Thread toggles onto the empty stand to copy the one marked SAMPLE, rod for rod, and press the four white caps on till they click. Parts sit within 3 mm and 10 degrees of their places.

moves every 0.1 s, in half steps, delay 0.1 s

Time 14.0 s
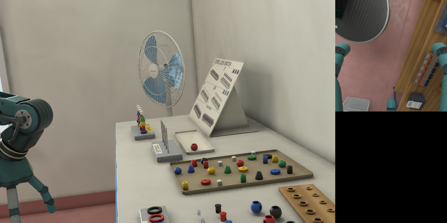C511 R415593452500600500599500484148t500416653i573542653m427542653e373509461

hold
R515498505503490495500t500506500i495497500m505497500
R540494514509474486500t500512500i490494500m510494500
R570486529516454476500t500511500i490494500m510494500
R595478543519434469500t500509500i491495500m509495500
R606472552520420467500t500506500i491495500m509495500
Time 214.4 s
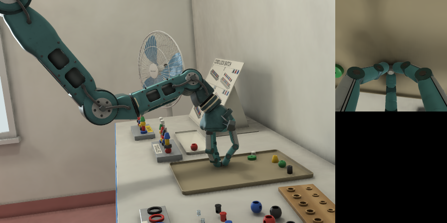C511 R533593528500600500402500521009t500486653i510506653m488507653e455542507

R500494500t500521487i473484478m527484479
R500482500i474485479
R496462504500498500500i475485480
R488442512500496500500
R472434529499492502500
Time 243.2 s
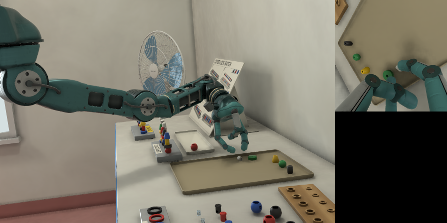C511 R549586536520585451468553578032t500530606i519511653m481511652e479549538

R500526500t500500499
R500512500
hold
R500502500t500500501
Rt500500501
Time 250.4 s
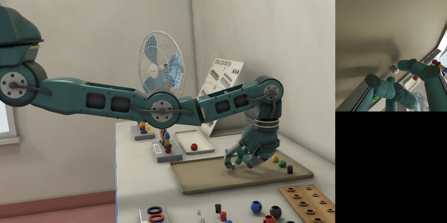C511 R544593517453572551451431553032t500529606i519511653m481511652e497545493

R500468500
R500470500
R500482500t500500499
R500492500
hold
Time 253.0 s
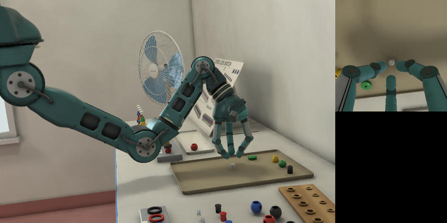C511 R542585519500600500415500552021t500481652i516509653m484509652e480571513

R498538499
R500530500
R500522500
R500512500
R499506502
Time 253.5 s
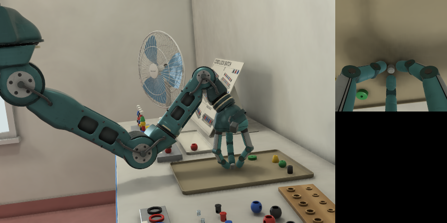C511 R541592519500600500415500553021t500481652i516509653m484509652e477575512

hold
hold
hold
Rt500505500i495497500m504498500
hold
Rt500505500i495497500m504497500
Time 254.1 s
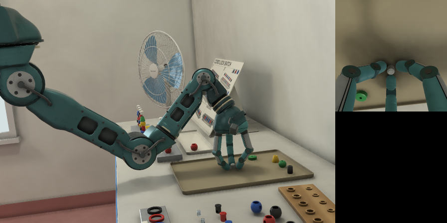C511 R541593520500600500415500553019t500482652i516509653m484509653e477576512

Rt500505500i495497500m505497500
Rt500505500i495497500
Rt500504498i494496496m506497497
Rt500512493i483490488m517490489
Rt500520487i474485479m526485480
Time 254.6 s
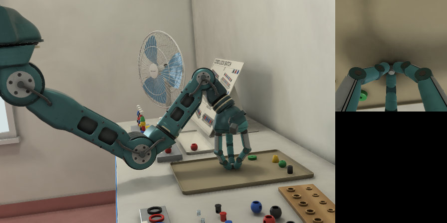C511 R541592520500600500415500553009t500488653i511506654m488507654e477575512

Rt500522486i472484478m528484478
hold
Rt500520487
Ri473485479
hold
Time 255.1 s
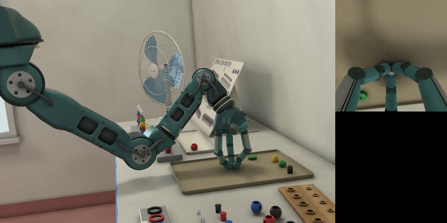C511 R541593520500600500415500553006t500489651i510505652m489506652e477576512

R500496500
R500488500e500488500
R501474498e500474500
R501460498e500460500
R500448500e502452501
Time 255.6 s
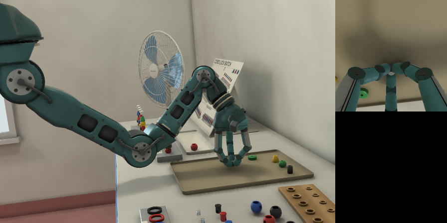C511 R541590520500600500415500553006t500489651i510506652m489506652e477573512

R500442500e504448502
R500448500e502452501
R500454500e500456500
R500458500e500456500
R500458500e500456500
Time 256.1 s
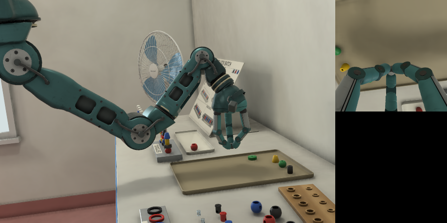C511 R541577519500600500415500552006t500489651i510506652m489506652e478561512

R500454500e500456500
R500456500e500456500
R500456500e500456500
R500458500e498458499
R500456500e500458500
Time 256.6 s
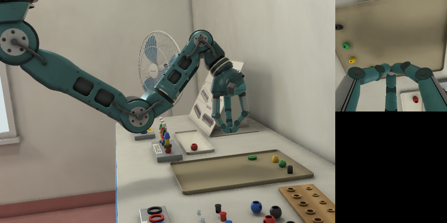C511 R541566519500600500415500553006t500489651i510506652m489506652e478549512

R500462500e498460499
R500472500e494466499
Rt500519488i473486479m528484477
hold
hold
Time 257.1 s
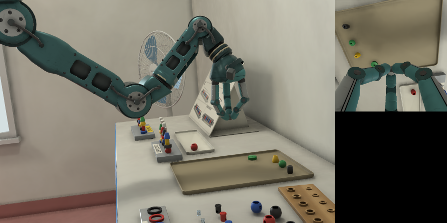C511 R541558519500600500415500553006t500489651i510506652m489506652e477540512

hold
hold
R482500513500494500500
R464502531500488500500
R445508548500482500500
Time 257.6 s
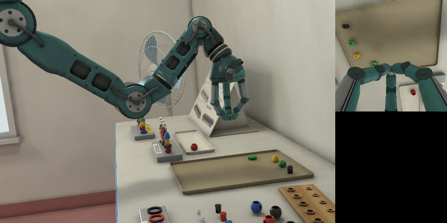C511 R540558520500600500414500551006t500489651i510506652m489506652e476541512

R433508558500476500500
R424510563500472500500
R423510565500472500500i473486480
R423512565499472502500
R423510565499470502500
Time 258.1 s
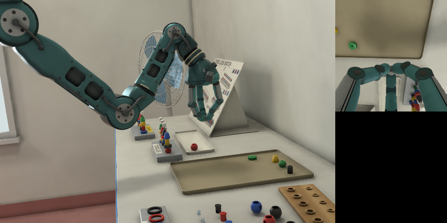C511 R523560535501600500405501533006t500489651i510506652m489506652e465549518

R423510565501468503500
R425510565501468503500
R430510559500470500500
R436508553500472500500i473486480
R449508544502478501500i473486480
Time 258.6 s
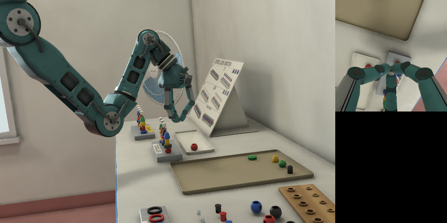C511 R504563551501600500400501506006t500489651i510506652m489506652e453555524

R464506531501484503500i473486480
R481502515i473486480
R493500505i473486480
Ri473486480
Ri473486480
